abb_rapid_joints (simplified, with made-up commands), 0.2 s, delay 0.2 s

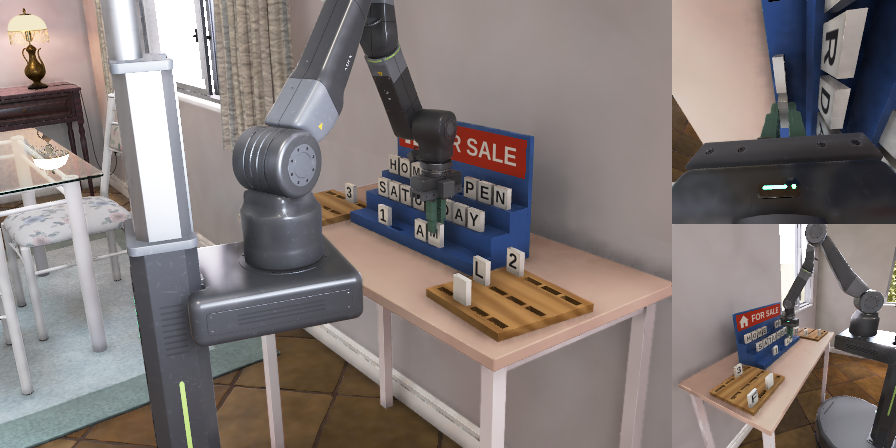R joints -34 49 101 0 30 -71, 453 183 854, 0 0 -100, 97 24 0, 11. Torso joints 512. Base. Camera -203 -1191 1391, 28 90 -33, 95 -31 -5
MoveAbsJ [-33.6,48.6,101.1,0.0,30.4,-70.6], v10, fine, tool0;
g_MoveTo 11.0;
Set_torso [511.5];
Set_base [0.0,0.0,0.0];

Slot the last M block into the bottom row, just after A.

MoveAbsJ [-33.6,49.7,101.0,0.1,29.3,-70.7], v30, fine, tool0;
g_MoveTo 34.0;
Set_base [-0.1,-0.1,0.0];
